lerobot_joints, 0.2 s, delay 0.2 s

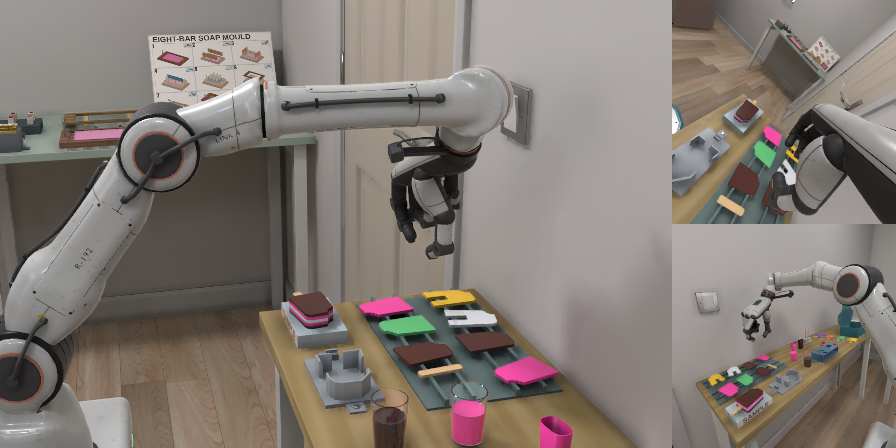R joints 7 29 60 -3 120 -146, 649 61 1067, 8 3 -100, -15 99 2, 32, tips 22 30 160, 22 104 161, 9 62 105, -14 57 94, -30 56 85. Torso joints 395. Base. Camera 247 -1126 1538, 21 92 -33, 98 -22 0
{"j1.pos": 7.1, "j2.pos": 28.8, "j3.pos": 59.6, "j4.pos": -2.9, "j5.pos": 120.3, "j6.pos": -145.6, "grip.pos": 23, "thumb_x.pos": 22.0, "thumb_y.pos": 29.6, "thumb_z.pos": 159.8, "index_x.pos": 22.5, "index_y.pos": 104.0, "index_z.pos": 160.8, "middle_x.pos": 8.6, "middle_y.pos": 61.7, "middle_z.pos": 105.3, "ring_x.pos": -14.4, "ring_y.pos": 57.0, "ring_z.pos": 94.2, "little_x.pos": -30.1, "little_y.pos": 55.6, "little_z.pos": 84.7, "t1.pos": 394.8, "forward.pos": 0.0, "left.pos": 0.0, "turn_left.pos": 0.0}

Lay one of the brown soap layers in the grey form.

{"j1.pos": 7.3, "j2.pos": 28.3, "j3.pos": 64.0, "j4.pos": -0.7, "j5.pos": 115.9, "j6.pos": -145.6, "grip.pos": 24, "thumb_x.pos": 22.3, "thumb_y.pos": 28.8, "thumb_z.pos": 159.8, "index_x.pos": 22.5, "index_y.pos": 104.2, "index_z.pos": 160.8, "middle_x.pos": 8.6, "middle_y.pos": 61.7, "middle_z.pos": 105.4, "ring_x.pos": -14.5, "ring_y.pos": 56.9, "ring_z.pos": 94.4, "little_x.pos": -30.4, "little_y.pos": 54.9, "little_z.pos": 84.6, "t1.pos": 394.8, "forward.pos": 0.0, "left.pos": 0.0, "turn_left.pos": 0.0}
